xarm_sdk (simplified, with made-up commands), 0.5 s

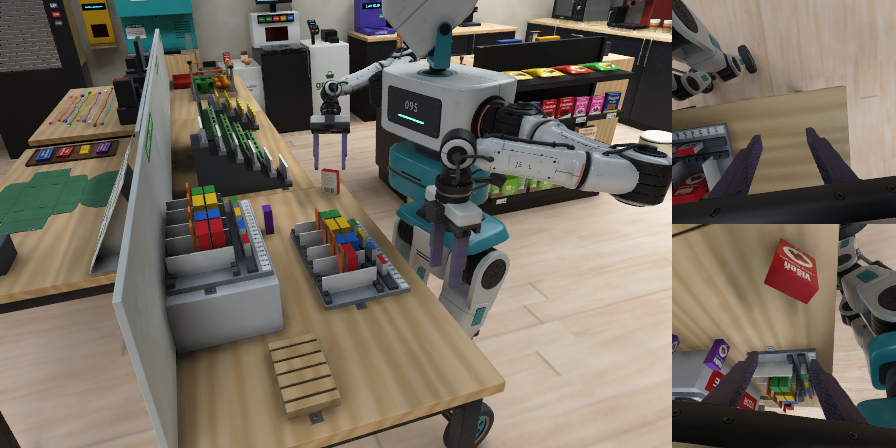R 199 -329 141, 36 53 -77, -82 57 0, 77. L 330 340 163, 0 0 -100, 24 97 0, 67. Base. Camera 912 887 706, -45 -75 -49, -85 53 -3
right.set_servo_cartesian([198.6, -329.0, 141.2, -180.0, 40.0, -124.4])
right.set_gripper_position(508)
left.set_servo_cartesian([330.4, 340.1, 162.5, 179.8, 0.1, 166.0])
left.set_gripper_position(442)
base.move(0.0, 0.0, 0.0)

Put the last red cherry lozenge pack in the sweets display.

right.set_servo_cartesian([188.9, -341.6, 142.7, -180.5, 41.6, -130.6])
left.set_servo_cartesian([330.4, 340.4, 162.6, 179.8, 0.2, 166.0])
base.move(-0.2, 0.0, 0.0)
